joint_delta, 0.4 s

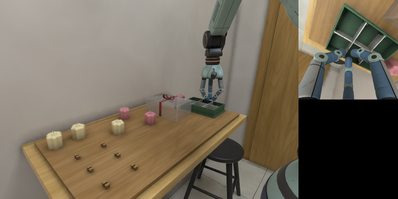R joints 37 31 99 5 44 -44, 374 -314 852, -5 -2 -100, 100 6 -5, 12, tips 0 -14 147, 12 8 146, -11 7 146. Torso joints 225. Base. Camera -7 412 1086, 71 -64 -30, -67 -74 0

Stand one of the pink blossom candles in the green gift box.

R500497499499504500507t500494500i506502501m493503500 B500500500
